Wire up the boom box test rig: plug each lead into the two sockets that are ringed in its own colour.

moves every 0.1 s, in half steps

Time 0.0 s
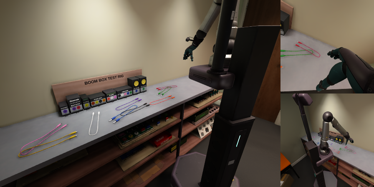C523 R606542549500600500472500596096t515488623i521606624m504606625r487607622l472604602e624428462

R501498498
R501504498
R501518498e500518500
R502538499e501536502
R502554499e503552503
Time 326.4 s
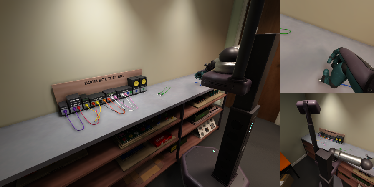C523 R664610608471594481447500585010t518529607i517565608m506543574r490540566l478540559e712517520

R614538547500458500500
R591552537500466500500
R554556521
R527550507
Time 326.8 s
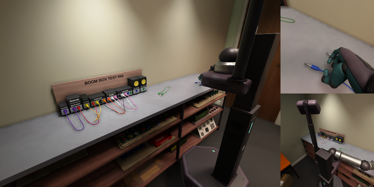C523 R678619614474594476432500574010t518529607i517565608m506543574r490540566l478540559e706534527

R508532500
R502514499501498498500
R501502498
hold
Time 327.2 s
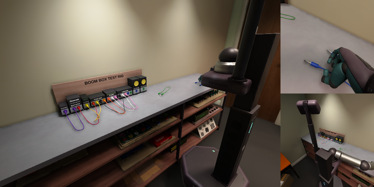C523 R679622614475594476431500573010t518529607i517565608m506543574r490540566l478540559e704537529

hold
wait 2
R497498497
hold
hold
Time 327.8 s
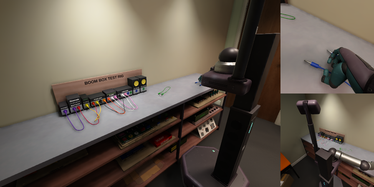C523 R678622614475594476432500573010t518529607i517565608m506543574r490540566l478540559e705537529

hold
R482506481502502501500
R468516466
R461526459
R468532464500502500500
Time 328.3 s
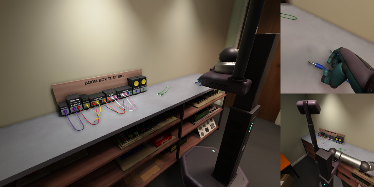C523 R675624610475594477432500573010t518529607i517565608m506543574r490540566l478540559e708536526

R478534475
R489534487
R495524495
hold
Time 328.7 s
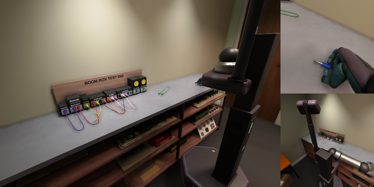C523 R672629607475594477433500574010t518529606i518565608m506543574r490540566l478540559e708538525

hold
hold
Rt500505500i501495500
hold
hold
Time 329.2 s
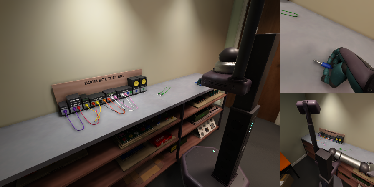C523 R672630607475594477433500574006t518532606i518561608m506543574r490540566l478540559e708538525

Ri500495500
hold
Rt499498500i499500500
Rt499501499i500499499m500500499r500500499
Rt500503498i501497498m500500497r500500497l500500498
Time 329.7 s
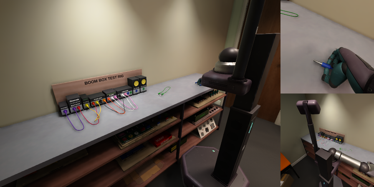C523 R672630607475594477433500574004t518533606i518559607m507543574r490540566l478540559e708538525

Rt500504498i501496498l501500497
Rt500505498i501494498m500500497r500500497
Rm500500497r500500497l501501498
Rt500504499m500500497r500500497l500500498
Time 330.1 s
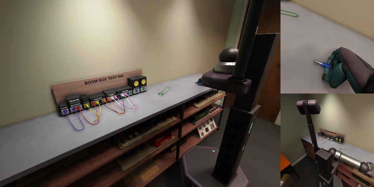C523 R672630607475594477433500574002t518534605i519558607m507543570r490540562l479540556e708538525

Rm500500497r500500497l500500498
hold
R501500496t500507497i501492497m500500497r500501497l500501498
R501492496t502516491i503484491r500501498
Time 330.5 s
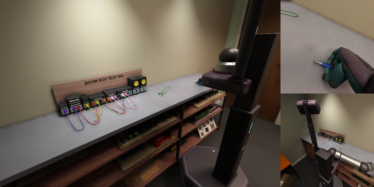C523 R672630607475594477433500574001t518534605i518558607m507544567r490541559l479541553e708538525

R499480496t503525484i505477483m500501498
R495458495500504500500m500501498r499501499l500501499
R484438490498510499500t503522486i504480486m500500497r500501498l500501498
R457422474496526501500t502518490i503483490m500500497r500501497
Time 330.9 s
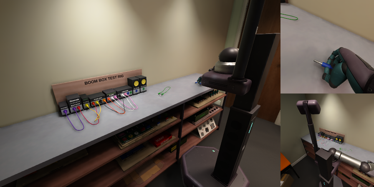C523 R671623607474594477435500576000t518535605i519557607m507544563r490542557l478542551e710533524

R425418455494542500500t501513493i502486493m500500497l500501498e527384462
R400416440491556502500i502487493m500501499r499501499e515360460
R390418431491564504500t502516491i503484490r499502500e486342475
R384420429490566506500t502519488i502482487e450328495
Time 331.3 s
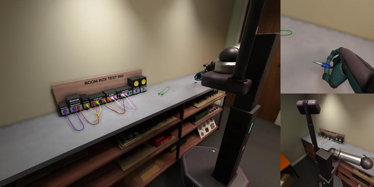C523 R654609598467593482462504592001t518535606i519557608m507545562r490543555l478543550e712511518

R383424427490568506500t503521486i503479485r500501500l500499501e410322511
R379428428490568506500t503524484i505478484
R378432430490568506500t504526482i506476482
R374436431492568508500t504527481i506475481m500500501
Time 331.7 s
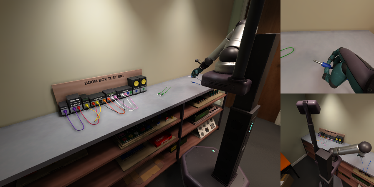C523 R634597587458591492500509600000t518536605i519557607m507545562r490544555l478542551e694482521

R373440433492568508500l501500500
R371448434494568509500
R368454437494568509500
R363460438495568509500e302440475
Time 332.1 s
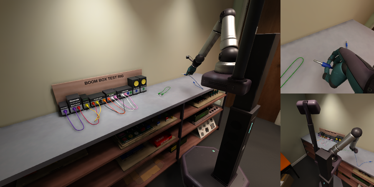C523 R612588577453588506539514591000t518536606i519557607m507545563r490544555l478542551e661463522

R361464438495568509500e322460469
R360468437497568510500e349478470
R361472438497566510500e376494477
R380478445496556507500
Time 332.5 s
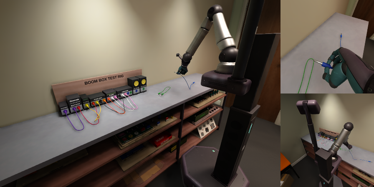C523 R588583568454585524570518570000t518536606i519557607m507545563r490544555l478542551e634458517

R407484454497544505500
R446490471497526503500
Rt504525482i506476481
R495498495t504521486i505479485m500501499r500500499l500501499
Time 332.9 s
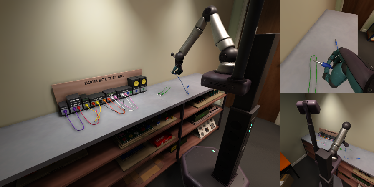C523 R579581563457585530579520558000t518536606i519557607m507545563r490544555l478542551e625459516

Rt503517489i504482489m500501498r500501498
Rt502513492i503486492
Rt502512493i503487493r499500500
Rt502513493m500499501r500500501
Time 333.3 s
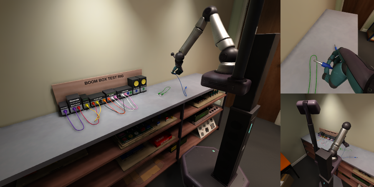C523 R579581563456585530579520558002t519535606i518557608m507546561r490544554l478543550e625459516

R504500501500502500500
hold
R506500502r500499501l501499501
R504500501
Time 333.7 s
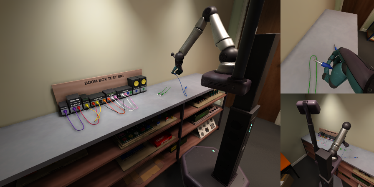C523 R579581563457585530580520557001t519535606i518557608m507545562r490543556l478542550e625459516

hold
hold
hold
B500504500
B500515499
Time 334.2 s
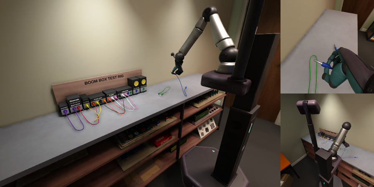C523 R579581563457585530579520557001t519535606i518557608m507545562r490543556l478542551e625459516

B501531499
B502546498
B502555498
B502559497
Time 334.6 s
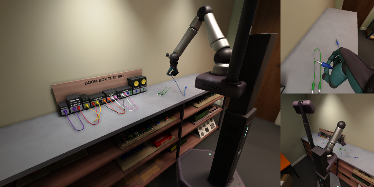C523 R563581553457585530580520557001t519535606i518557608m507545562r490543556l478542551e611459507

B502556497
B502548497
B502536498
B501521499
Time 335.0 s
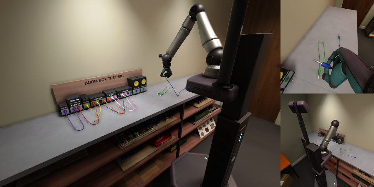C523 R548581542457585531580520556001t519535606i518557608m507545562r490543556l478542551e595459496

hold
hold
hold
hold
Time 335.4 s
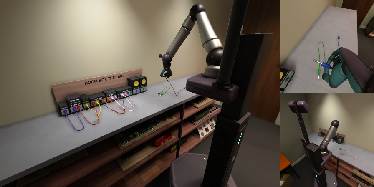C523 R548581543457585531580520556001t519535606i518557608m507545562r490543556l478542551e594459495

hold
hold
hold
hold
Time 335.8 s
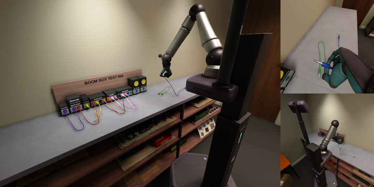C523 R548581543457585531580520556001t519535606i518557608m507545562r490543556l478542551e593459495

R484508491498500501500t501513494i503487491
R463518484495500503500
R430532469490498506500
R405544460486498507500
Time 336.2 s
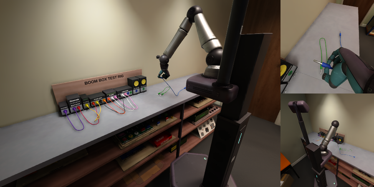C523 R540585539456585528580523556001t518535606i519557607m507545562r490543556l478542551e590461497

R387552451483496508500
R381556449483496508500
R381556449483496508500
R381556449483496508500
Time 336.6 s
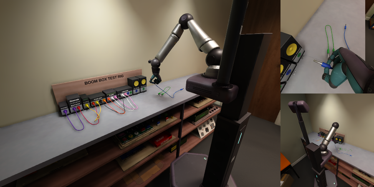C523 R520595531452586518577532555001t518535606i519557607m507545562r490543556l478542551e579471502

R381554449483496508500
R381554449483496508500t502515493i503486491
R383554450483494508500t502514493
R383556452485494510500
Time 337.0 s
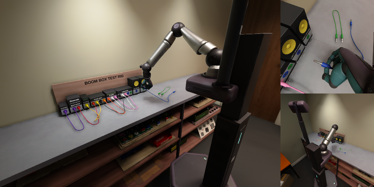C523 R499604522448585509574540553001t518535606i519557607m507545562r490543556l478542551e567484506

R391558460485496508500t502517491i503483489
R401560475488496507500t502520488i504481486
R419562495t503523486i505479484
R438560514t504525484i505477482
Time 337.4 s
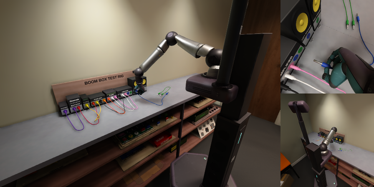C523 R482615518445583502572546552001t518535606i519557607m507545562r490543556l478542551e557498506

R457550520t504527481i506475479
R474538520499500502500
R487522511
Rt503523485i505477483r500501499
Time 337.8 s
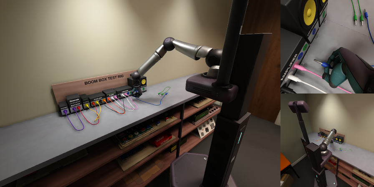C523 R477621521444583502572547552000t519536605i519557607m507545562r490543556l478542551e553507506

R499500502t503519489i505480486m500501498r500501498l500501499
Rt502515492i504484490
Rt502512494i503487492m500500499
Rt501512494m500500501
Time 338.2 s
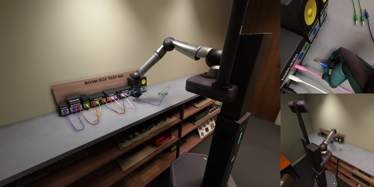C523 R477621521444583502572547552002t519535606i518557608m507546561r490544554l478543550e553508506

hold
Rr500500501l500499501
R504496501
hold
hold
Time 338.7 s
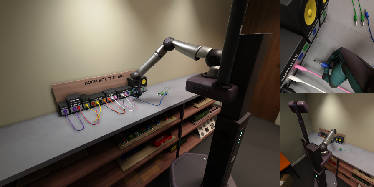C523 R477621521444583502572547552002t519535606i518557608m507546562r490544555l477542550e553507506

R504498499
hold
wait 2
R494498509
R487498517
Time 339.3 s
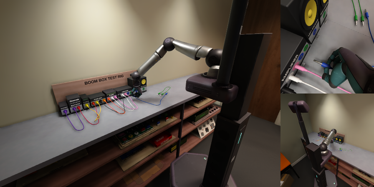C523 R477621522444583502572547552002t519535606i518557608m507546562r490544555l477542550e553508507

R479500523498498499500
R479500525
R479498525
R479498523
